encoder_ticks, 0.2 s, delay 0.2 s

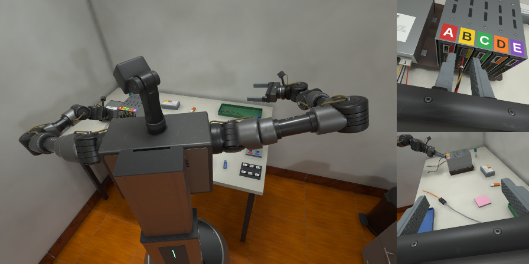R joints 35 113 -54 116 17 50 -92, 409 -428 354, 48 86 -19, 88 -47 6, 110. L joints 59 66 -61 109 -37 -22 -89, 632 357 141, 76 -30 -57, -37 -93 0, 23. Torso joints 670. Base. Camera -497 -134 910, 75 -1 -66, -6 -100 -6
2447,3330,1438,3367,2236,2616,1000,110,2717,2796,1350,3288,1626,1798,1032,23,670,0,0,2048

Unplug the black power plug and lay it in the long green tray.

2447,3330,1438,3367,2236,2615,999,110,2704,2774,1344,3257,1649,1797,1005,23,670,0,0,2048
